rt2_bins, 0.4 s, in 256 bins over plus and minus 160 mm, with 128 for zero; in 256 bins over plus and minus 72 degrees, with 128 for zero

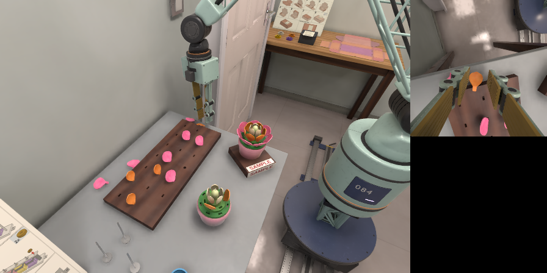R 240 -693 54, 6 14 -99, 32 93 15, 40. Camera 907 -343 636, -65 -33 -68, -48 88 3

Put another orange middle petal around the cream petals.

0 128 127 126 128 128 128 198
